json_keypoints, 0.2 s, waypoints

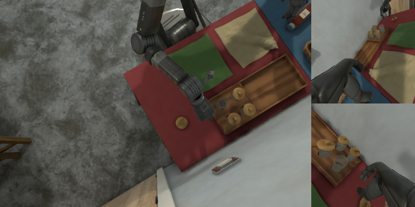R 476 -381 889, 0 0 -100, 100 3 0, 23, tips 14 28 124, 23 66 125, 7 66 125, -10 40 66, -21 39 60. L 374 183 977, 0 0 -100, -79 61 0, 68, tips 15 -6 124, 24 -88 125, 6 -88 125, -10 -40 67, -21 -39 60. Base. Camera 454 -646 2057, -12 11 -99, 66 75 0
{"right": {"points": [476.4, -381.4, 1008.7, 454.6, -381.6, 888.7, 497.8, -380.4, 888.7], "thumb": [14.4, 27.9, 124.4], "index": [23.3, 66.2, 124.9], "middle": [6.7, 66.1, 125.2], "ring": [-10.2, 40.2, 65.9], "little": [-21.3, 39.2, 59.6]}, "left": {"points": [373.9, 183.3, 1097.2, 339.7, 210.1, 977.1, 409.2, 156.7, 977.3], "thumb": [15.1, -5.7, 124.4], "index": [23.6, -88.4, 125.4], "middle": [6.4, -88.3, 125.3], "ring": [-9.6, -40.1, 66.5], "little": [-21.4, -39.4, 60.0]}, "base": [0.0, 0.0, 0.000]}

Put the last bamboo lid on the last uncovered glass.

{"right": {"points": [462.3, -432.4, 990.2, 441.1, -433.0, 870.2, 484.0, -432.5, 870.3], "thumb": [14.6, 28.1, 124.4], "index": [23.3, 66.3, 124.9], "ring": [-10.4, 40.3, 65.0], "little": [-20.8, 38.9, 59.3]}, "left": {"points": [373.9, 182.9, 1097.3, 339.4, 209.9, 977.2, 409.3, 156.2, 977.4], "thumb": [15.3, -5.4, 124.4], "index": [24.0, -88.7, 125.4], "middle": [6.1, -88.0, 125.3], "ring": [-9.8, -40.2, 66.2], "little": [-21.2, -39.4, 60.1]}, "base": [0.1, 0.0, 0.000]}
